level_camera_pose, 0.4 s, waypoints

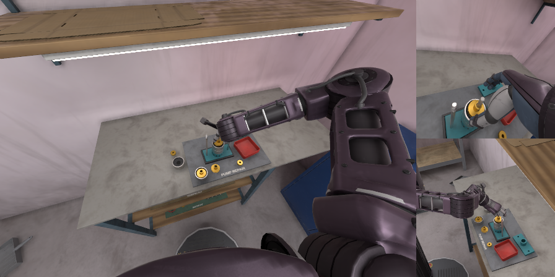R 47 452 383, -29 94 16, 50 0 87, 68, tips 12 -1 104, 20 79 105, 5 79 106, -8 33 56, -18 32 50. Base. Head -7 52. Camera 1522, 0 78 62, 100 0 0
R512613346471594516550500587068t500500500i500500500m500500500r500500500l500500500 B500500500 E500500

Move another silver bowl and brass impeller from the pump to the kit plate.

R512630346471594517551500586068r500500499
